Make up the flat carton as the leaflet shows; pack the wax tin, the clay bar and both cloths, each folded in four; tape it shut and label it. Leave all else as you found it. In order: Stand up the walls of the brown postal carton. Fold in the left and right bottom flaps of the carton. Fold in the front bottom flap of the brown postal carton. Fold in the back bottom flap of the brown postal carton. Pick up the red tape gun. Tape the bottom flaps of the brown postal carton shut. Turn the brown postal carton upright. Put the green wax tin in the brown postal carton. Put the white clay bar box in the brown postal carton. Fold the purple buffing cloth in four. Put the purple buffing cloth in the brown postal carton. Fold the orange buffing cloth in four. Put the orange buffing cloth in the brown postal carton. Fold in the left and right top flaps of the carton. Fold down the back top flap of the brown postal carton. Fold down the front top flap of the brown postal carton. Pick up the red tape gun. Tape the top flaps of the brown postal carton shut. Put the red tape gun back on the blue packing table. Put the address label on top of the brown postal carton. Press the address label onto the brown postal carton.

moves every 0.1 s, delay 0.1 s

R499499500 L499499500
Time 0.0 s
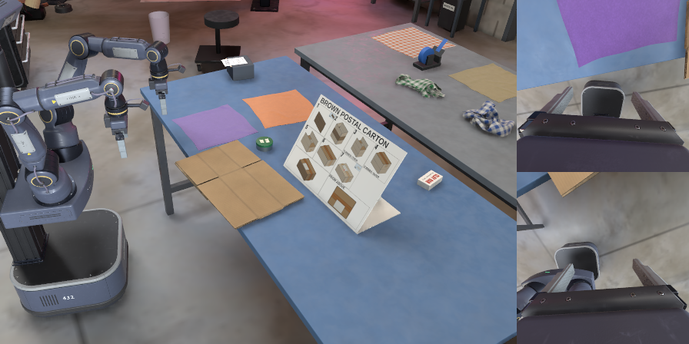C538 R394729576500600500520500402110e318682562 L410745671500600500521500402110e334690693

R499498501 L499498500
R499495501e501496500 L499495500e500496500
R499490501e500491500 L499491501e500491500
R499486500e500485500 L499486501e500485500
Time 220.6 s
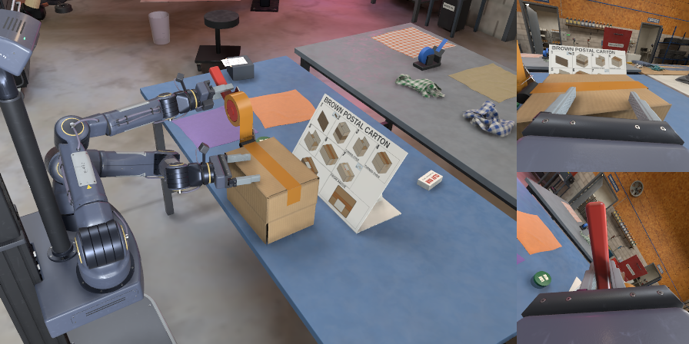C538 R482694614586500552526414456022e372690533 L503721540596505528528500404100e423755588

R500503498
hold
hold
hold
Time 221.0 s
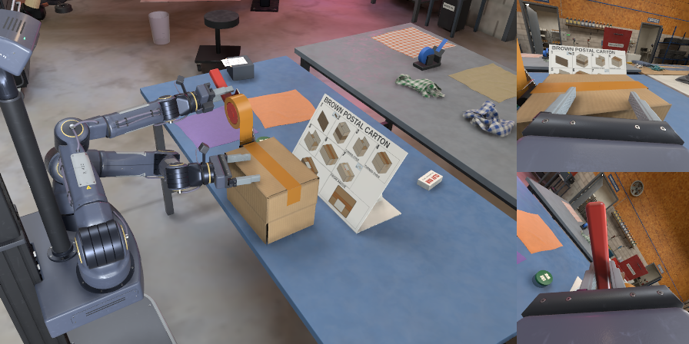C538 R482696614586500552527414456022e371692534 L503721540596505528528500404100e423755588

R501498498
R501498497
R501498496
R501499495
R502501496
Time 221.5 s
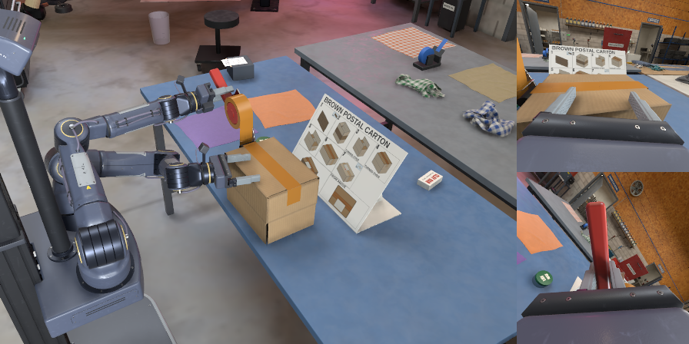C538 R483696614586500552527414456022e371692534 L503721540596505528528500404100e423755588

R502502496
hold
hold
hold
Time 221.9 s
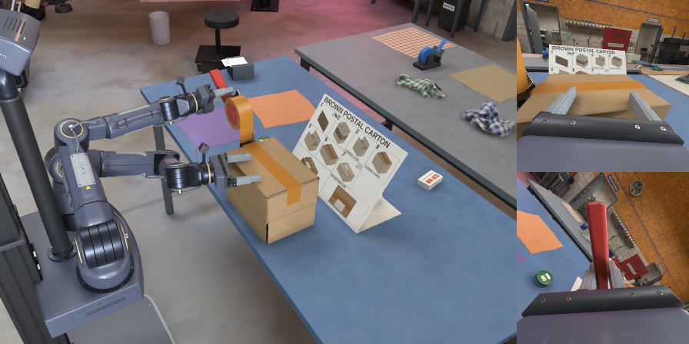C538 R483696613586500552527415455022e371693535 L503721540596505528528500404100e423755588

R502501497
R502502497
R502503496
R501503496
R502504496
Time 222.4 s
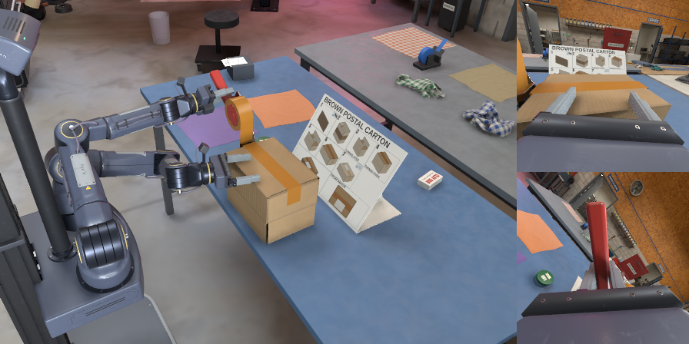C538 R483697613586500552527415455022e371694535 L503721540596505528528500404100e423755588

R502505496
R502506496
R502506496
R502506496
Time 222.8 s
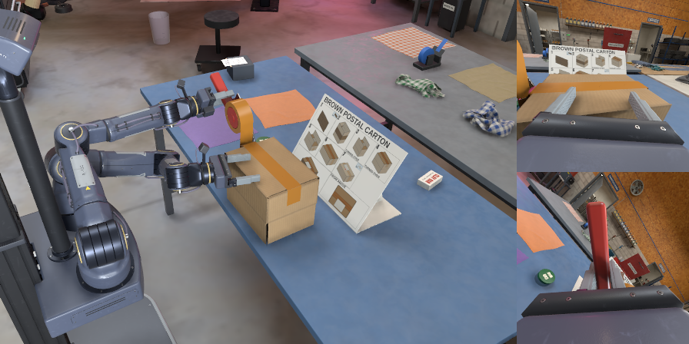C538 R483700613586500552527415455022e370697536 L503721540596505528528500404100e423755588

R502506496
R501506496
R501505496
R502506496
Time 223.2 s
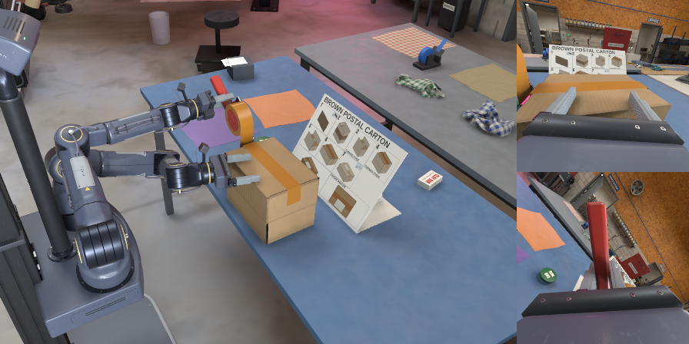C538 R483703613586500552527415455022e369700537 L503721540596505528528500404100e423755588

R502505496
R502503496
hold
hold
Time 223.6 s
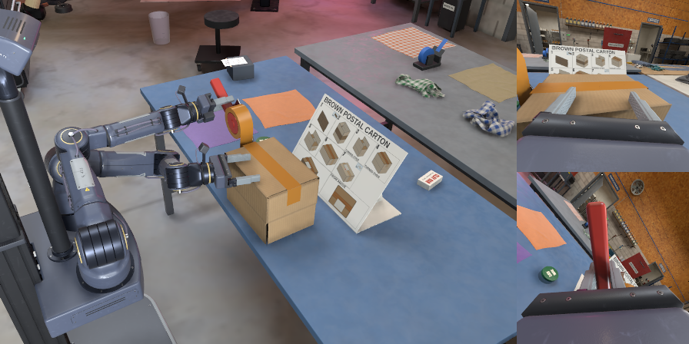C538 R483705613586500552527415455022e369702538 L503721540596505528528500404100e423755588

R503498495498500498500
R503497494499500499500
R504496494500501499500
R503495494499501499500
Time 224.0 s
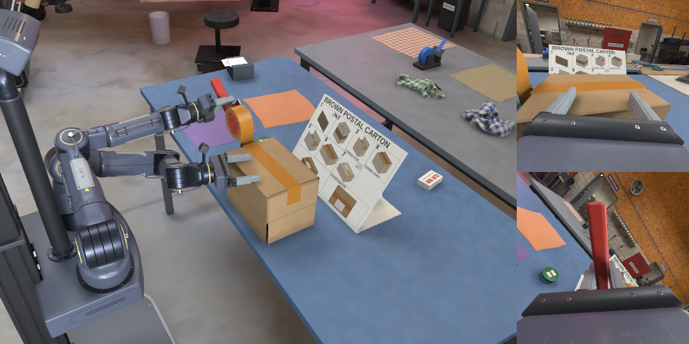C538 R483704613585500552528416454022e368703538 L503721540596505528528500404100e423755588

R503495494499500500500
R503495494499500500500
R503496494499500499500
R503496494500500499500
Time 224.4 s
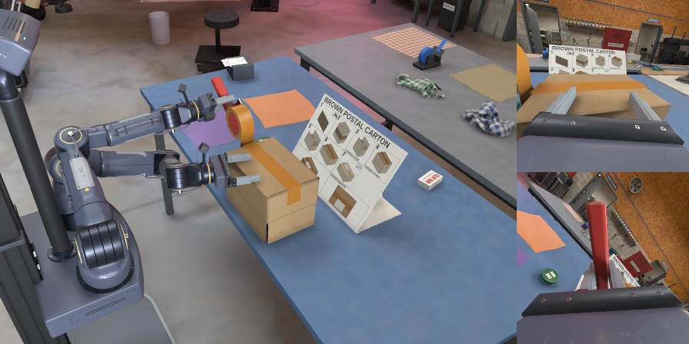C538 R484703612586500552530418451022e369701537 L503721540596505528528500404100e423755588

R503495494500500499500
R503495494500501500500
R503495494
R503496495500500500500
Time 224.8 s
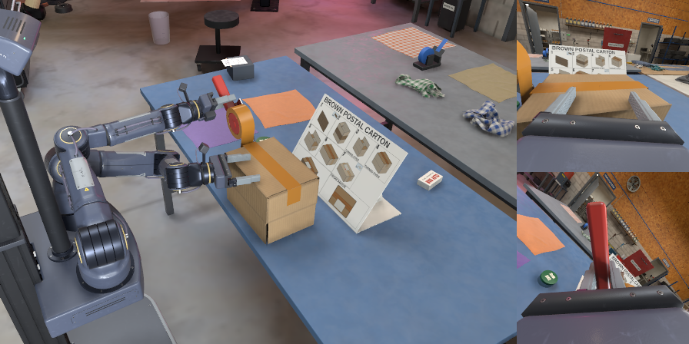C538 R484702611586500551531420449022e369701537 L503721540596505528528500404100e423755588

R503495494500500500500
R503495494500500500500
R502495495500500500500
R502495495500500499500
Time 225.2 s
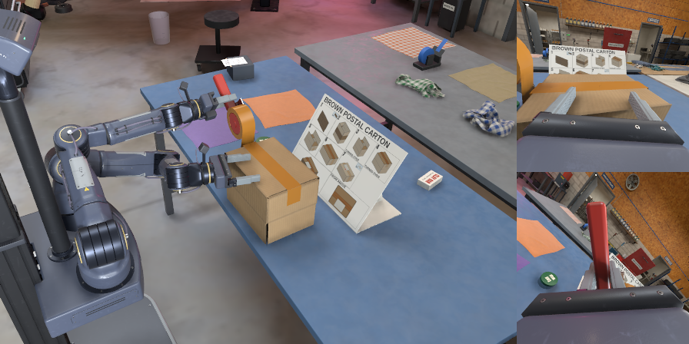C538 R485700609586500552532422446022e369699537 L503721540596505528528500404100e423755588

R502495495500500500500
R502495495500500500500
R502496495500500500500
R502496495500500500500
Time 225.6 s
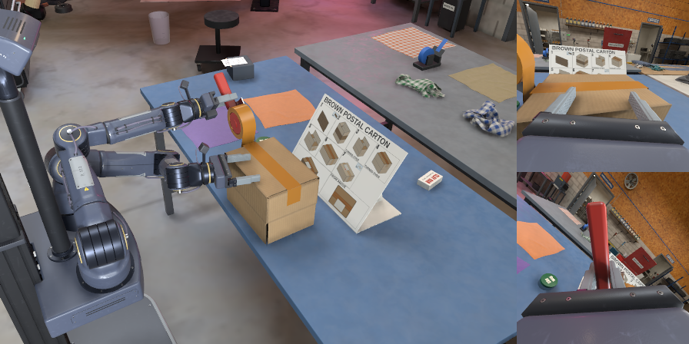C538 R486699608586500552534424444022e369698536 L503721540596505528528500404100e423755588

R502495495500500500500
R502495495501500500500
R502495495501500500500
R502496495501500500500
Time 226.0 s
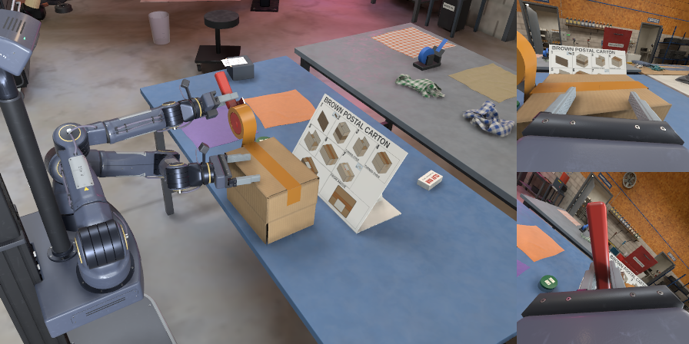C538 R487698607586500552535427442022e369697536 L503721540596505528528500404100e423755588

R502495495501500500500
R502496495501500500500
R502495495501500500500
R502495496500500500500
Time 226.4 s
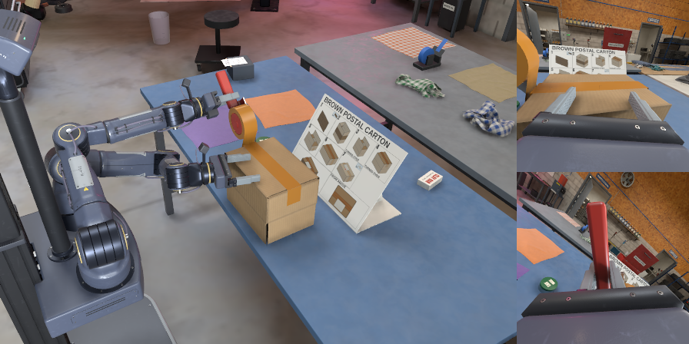C538 R487696606586500552536430439022e369697536 L503721540596505528528500404100e423755588

R502495496500500500500
R502496495501500501500
R502496495501500501500
R502496495501500500500
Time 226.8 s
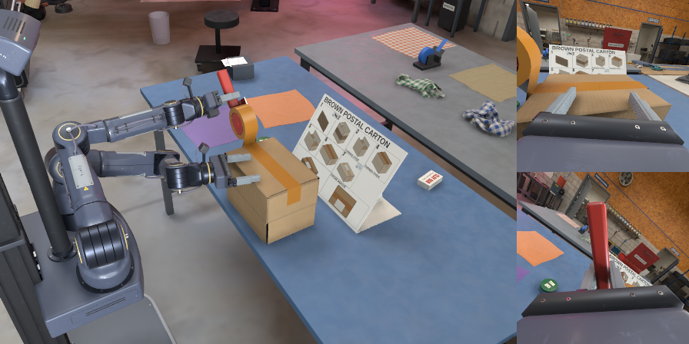C538 R488695604586500551538432437022e370696535 L503721540596505528528500404100e423755588

R501496495501500500500
R502496495501500500500
R502496495501500500500
R502496495501500500500
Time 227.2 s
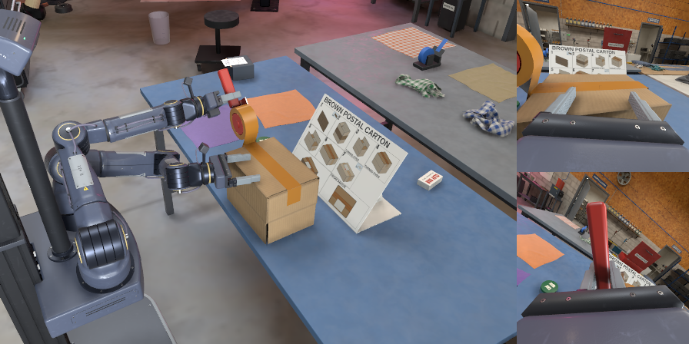C538 R489694603586500551539435435022e370695535 L503721540596505528528500404100e423755588

R502496495501500500500
R502495495501500501500
R502495495501500501500
R502496495
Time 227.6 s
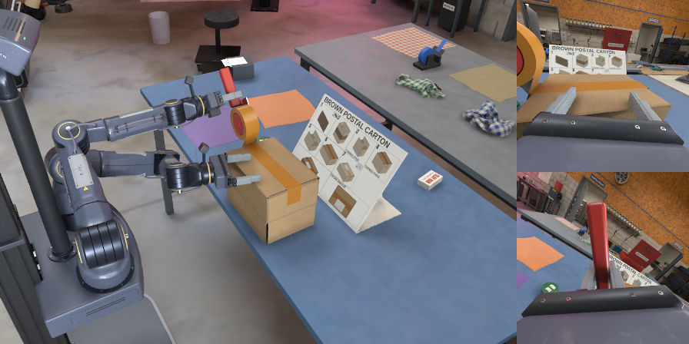C538 R490693602586500551540438432022e370694535 L503721540596505528528500404100e423755588

R502496495500500500500
R502496495501500500500
R502495495501500500500
R502496495500500500500
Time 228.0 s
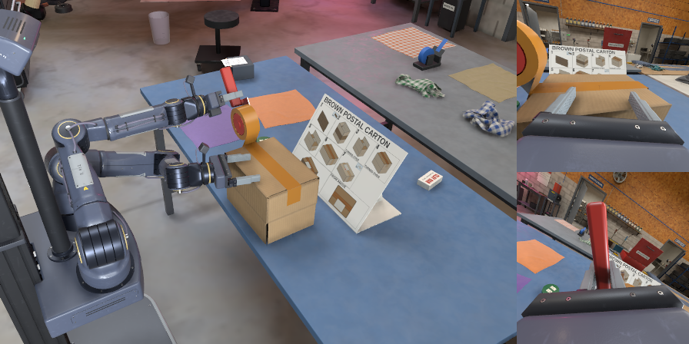C538 R490692601586500551541441431022e371693534 L503721540596505528528500404100e423755588

R502495495500500500500
R502496495500500500500
R502495495500500500500
R502496495500500500500
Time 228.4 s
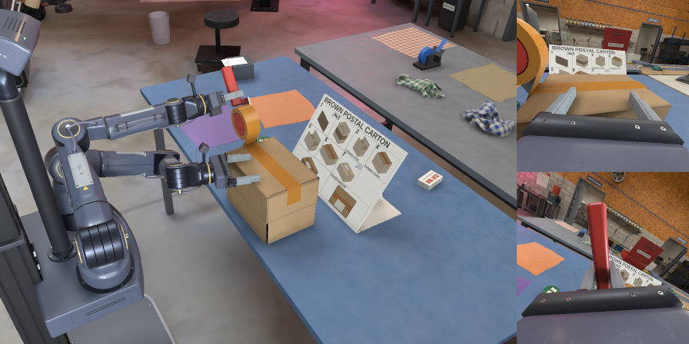C538 R491690599586500551543444429022e371692534 L503721540596505528528500404100e423755588

R501496495500500500500
R501496495
R502496495500500500500
R502496496
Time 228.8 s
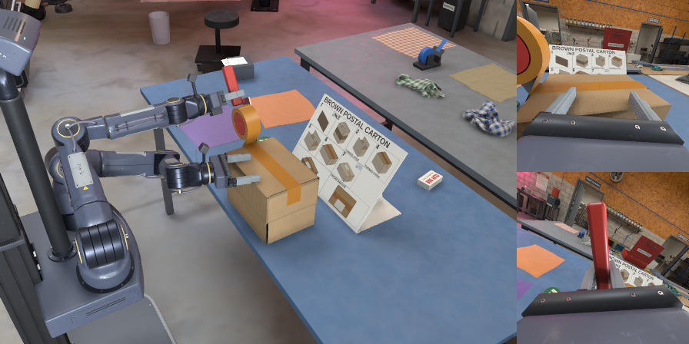C538 R492689598586500551543447427022e371691534 L503721540596505528528500404100e423755588

R501497497
hold
R500498498
hold
R499499500
R494501509494500496500
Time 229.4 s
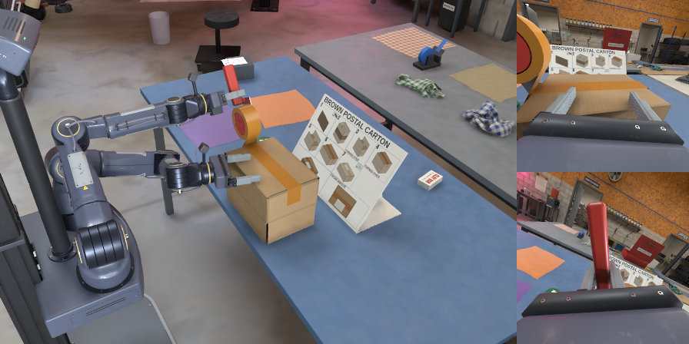C538 R492689598586500551544448426022e371690533 L503721540596505528528500404100e423755588

R487502520491500494500
R481500529490500494500
R479496533490499494500
R479494534489499494500
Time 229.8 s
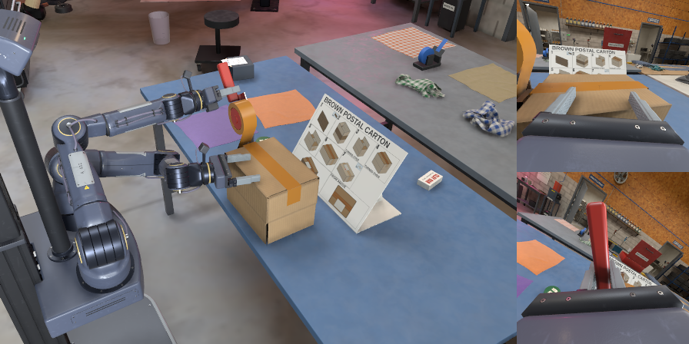C538 R487689606586500551540438433022e371689533 L503721540596505528528500404100e423755588

R480494531490499494500
R487495518494499496500
hold
hold
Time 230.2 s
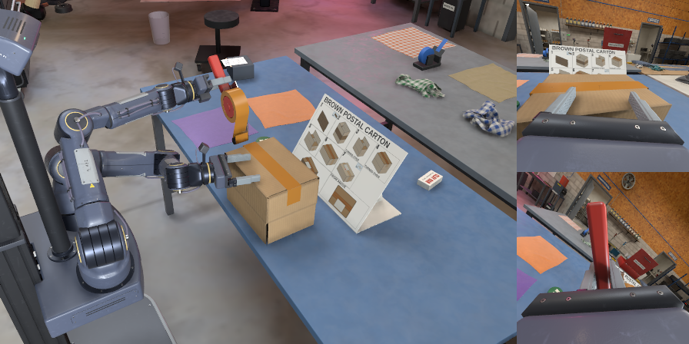C538 R480688617586500552536428441022e376682530 L503721540596505528528500404100e423755588

R500499499
R500495499 L501509498
R502479498501500501500 L501506498e501497501
R505461495503500503500 L500502498e502491503
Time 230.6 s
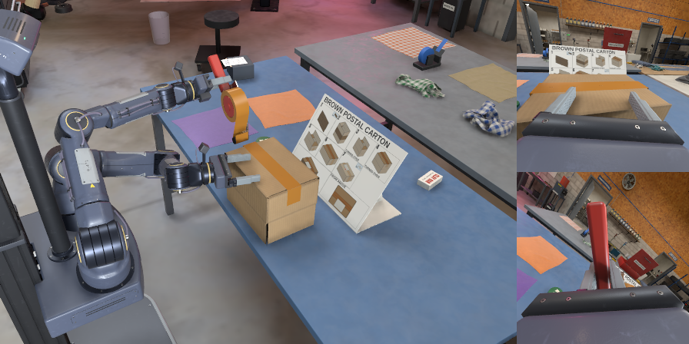C538 R480687617586500552536428441022e376682530 L503721540596505528528500404100e423755588

R506450491504500503500 L500499498e502487504
R507452487505500502500 L500495498e502486504
R511457479505501502500 L498492500500502501500e500485507
R517465471504501502500 L496491502500503501500e497488512
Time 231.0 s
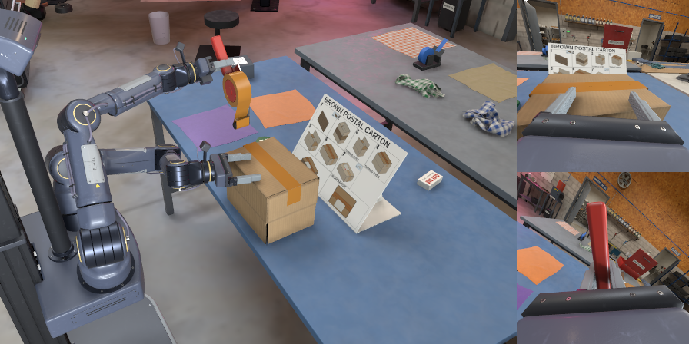C538 R484668614586500551539434435022e384669522 L503720540596508527527500404100e424750590

R523474464503501501500 L496495502e497493509
R526481460503501501500
R525486459503501501500e503487484
R524488458503501502500e503488484
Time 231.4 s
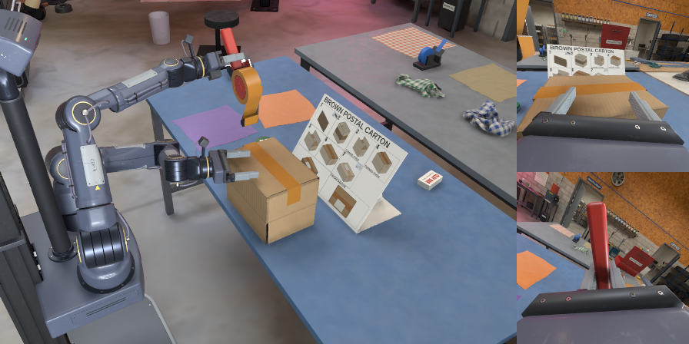C538 R494658599587500550540439431022e388661513 L502719540596508525525500403100e424747593

R523493458502500502500
R525497458502499503500
R528503459502499504500
R530507462502500504500
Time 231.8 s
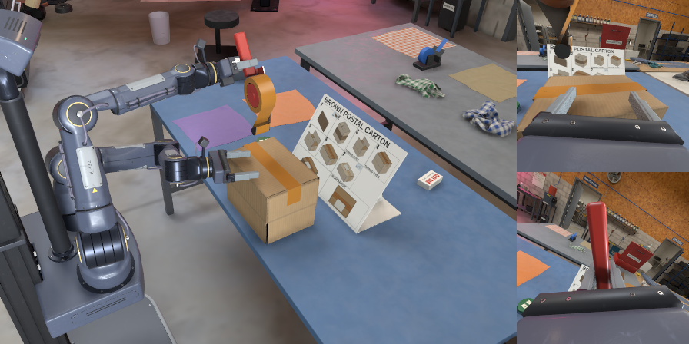C538 R504656582586502551543444429022e390656506 L502719540596508525525500403100e424747593

R531508462501500504500
R529505462502500504500
R528501457502500503500e518490481 L499499499
R523497458502499501500e515492481 L498498500500501500500
